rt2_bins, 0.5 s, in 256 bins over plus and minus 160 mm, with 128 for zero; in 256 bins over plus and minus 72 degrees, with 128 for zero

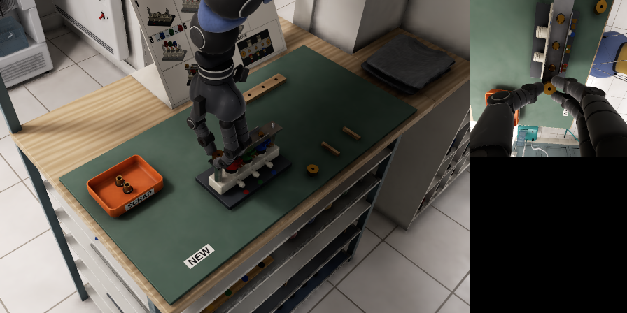R 733 59 128, -4 0 -100, -100 -1 4, 11, tips 0 -19 176, 15 14 177, -15 15 178. Base. Camera 298 534 785, 44 -54 -72, -75 -66 4

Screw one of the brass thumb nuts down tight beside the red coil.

0 127 126 128 128 128 36 255 128 128 128 128 128 128 128 128 128 128 128 128
